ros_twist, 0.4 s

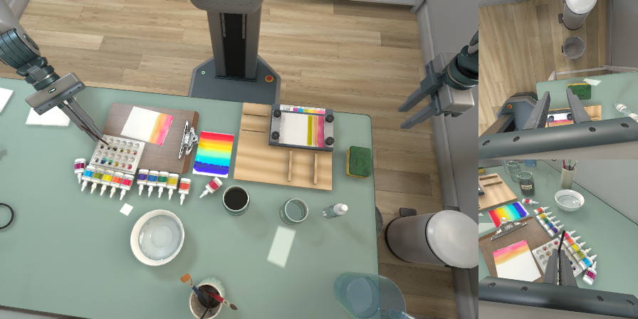R 621 -308 114, 48 49 -73, 71 -70 0, 5. L 496 543 178, 0 0 -100, 100 4 0, 40. Base. Camera 863 145 770, -31 -5 -95, -12 99 -1

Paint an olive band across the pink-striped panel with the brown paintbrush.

right_twist: {linear: {x: -0.001, y: 0.006, z: 0.087}, angular: {x: 0.00, y: 0.00, z: 0.00}}
right_gripper: {position: 0.000}
left_twist: {linear: {x: 0.000, y: 0.000, z: 0.000}, angular: {x: 0.00, y: 0.00, z: 0.00}}
left_gripper: {position: 0.040}
cmd_vel: {linear: {x: 0.000, y: 0.000}, angular: {z: 0.000}}
